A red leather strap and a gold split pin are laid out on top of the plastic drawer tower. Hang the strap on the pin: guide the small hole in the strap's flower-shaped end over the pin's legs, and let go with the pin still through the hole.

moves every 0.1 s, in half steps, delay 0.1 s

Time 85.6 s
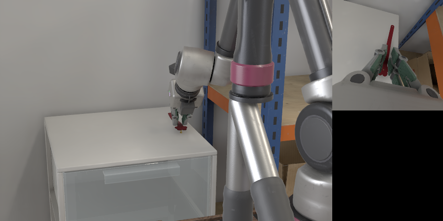C517 R509614604489571570599499517014

hold
R501500497
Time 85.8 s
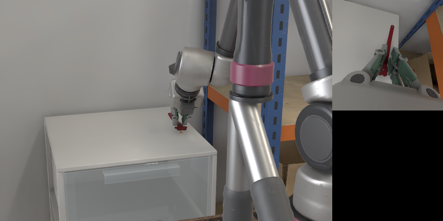C517 R509614604489571570599499517014

R501504497
R500508500
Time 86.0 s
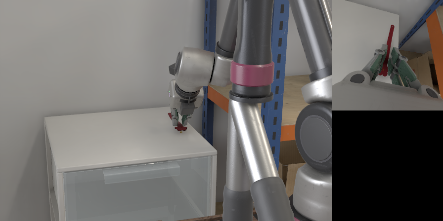C517 R509615604489571570599499517014

R500510500
R501508497
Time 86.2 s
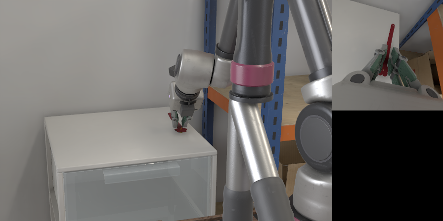C517 R509616604489571570599499517014

R501506497500500500509
hold
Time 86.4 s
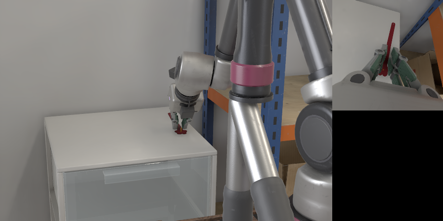C517 R509617604489571570599499517014

hold
hold
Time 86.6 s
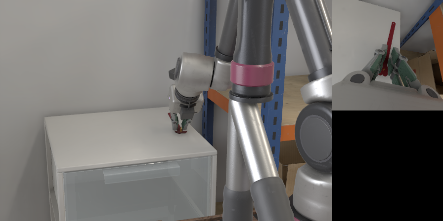C517 R509618604489571570599499517019

hold
hold
R501482497
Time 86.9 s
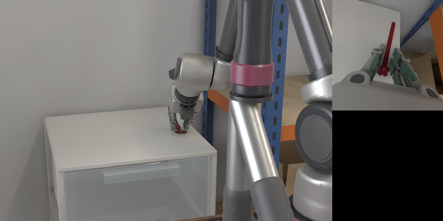C517 R509618604489571570599499517023

R501462495500500500539
R504442486
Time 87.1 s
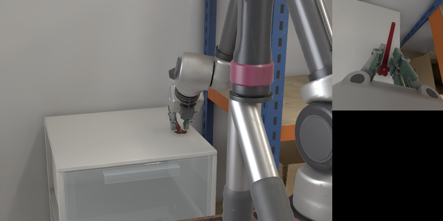C517 R509617604489571570599499517023

R503432477
R504430463
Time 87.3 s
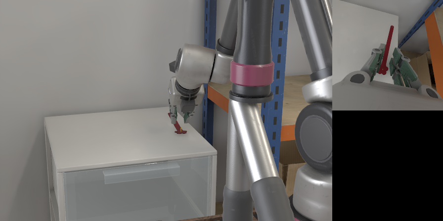C517 R510611603489571570599499517023

R506438455
R506454455
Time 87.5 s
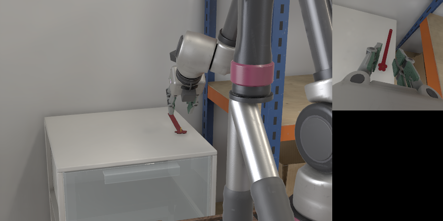C517 R510604599489571569599499517052

R506470462
R505484476
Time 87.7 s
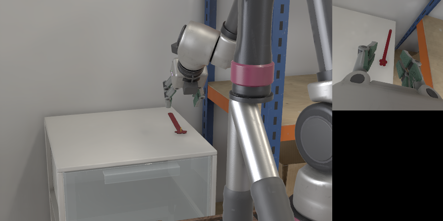C517 R511598595489571570599499517062

R502492492
hold
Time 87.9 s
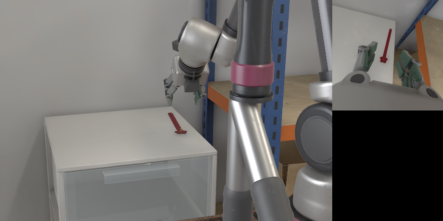C517 R511597592489571570599499517062

hold
hold
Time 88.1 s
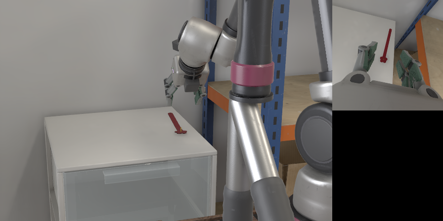C517 R511597592489571570599499517062

hold
hold
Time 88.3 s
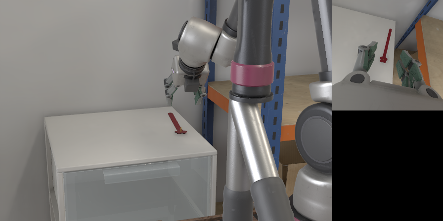C517 R511597592489571570599499517062

hold
hold
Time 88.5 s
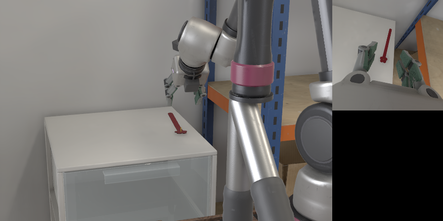C517 R511597592489571570599499517062

hold
hold
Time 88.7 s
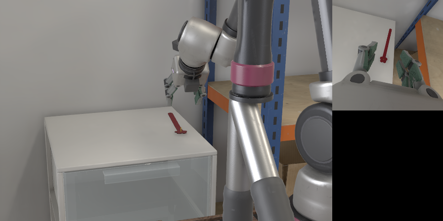C517 R511597592489571570599499517062

done
